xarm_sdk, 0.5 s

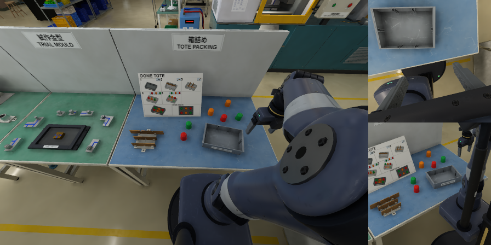R 301 -151 281, 0 0 -100, 7 -100 0, 88. Base. Camera 14 155 713, 59 2 -80, 3 -100 0
arm.set_servo_cartesian([301.3, -151.3, 280.5, 179.9, 0.2, 4.0])
arm.set_gripper_position(679)
base.move(0.0, 0.0, 0.0)

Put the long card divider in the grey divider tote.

arm.set_servo_cartesian([325.2, -38.4, 245.5, 180.1, -0.2, 19.7])
arm.set_gripper_position(185)
